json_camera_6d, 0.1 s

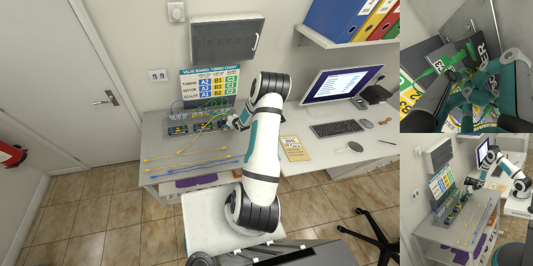R 217 -100 1095, -13 -20 97, -94 35 -6, 14, tips 0 -3 144, 26 -8 108, 16 21 108, -6 14 146, 20 7 93. Base. Camera 1732, 0 -59 -81
{"arm": {"position": [0.217, -0.100, 1.095], "rotation": [0.324, 0.916, 0.236, -0.937, 0.346, -0.056], "gripper": 0.014, "thumb": [0.000, -0.003, 0.144], "index": [0.026, -0.008, 0.108], "middle": [0.016, 0.021, 0.108], "ring": [-0.006, 0.014, 0.146], "little": [0.020, 0.007, 0.093]}, "base": [0.000, 0.000, 0.000]}

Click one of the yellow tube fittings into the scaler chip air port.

{"arm": {"position": [0.215, -0.095, 1.099], "rotation": [0.281, 0.934, 0.221, -0.958, 0.287, 0.005], "gripper": 0.001, "thumb": [0.000, 0.010, 0.135], "index": [0.026, -0.008, 0.109], "middle": [0.016, 0.022, 0.108], "ring": [-0.001, 0.000, 0.139], "little": [0.020, 0.007, 0.094]}, "base": [0.000, 0.000, 0.000]}
